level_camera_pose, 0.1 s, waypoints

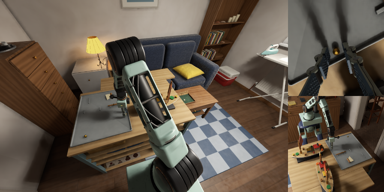R -159 676 483, -3 100 1, -2 -1 100, 31. Base. Head -16 45. Camera 1534, 0 71 71, 100 0 0
R460669371497600501498499600031 B500500500 E500500

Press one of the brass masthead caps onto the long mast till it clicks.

R460671371497600501498499600031 E502499
